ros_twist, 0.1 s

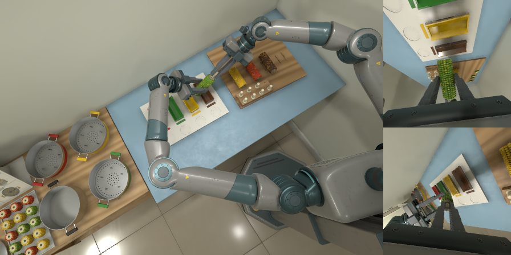R 631 322 232, -13 70 -71, -50 -66 -56, 14. L 619 387 178, 12 -69 -71, 98 18 0, 45. Base. Camera 187 499 1086, 26 -1 -96, -27 -96 -7

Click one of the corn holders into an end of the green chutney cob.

right_twist: {linear: {x: 0.001, y: 0.009, z: -0.005}, angular: {x: 0.00, y: 0.00, z: 0.00}}
right_gripper: {position: 0.000}
left_twist: {linear: {x: 0.000, y: 0.000, z: 0.000}, angular: {x: 0.00, y: 0.00, z: 0.00}}
left_gripper: {position: 0.033}
cmd_vel: {linear: {x: 0.000, y: 0.000}, angular: {z: 0.00}}
